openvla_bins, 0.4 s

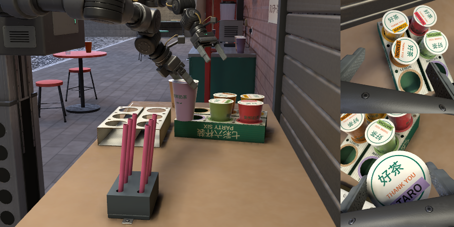R 56 -105 1439, 62 64 46, 43 22 -88, 93. L 189 -231 1721, 49 83 -27, -68 17 -71, 104. Base. Camera 469, 0 -97 -24

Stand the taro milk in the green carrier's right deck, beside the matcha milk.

146 108 194 128 128 128 206 128 128 128 128 128 128 242 128 128 128
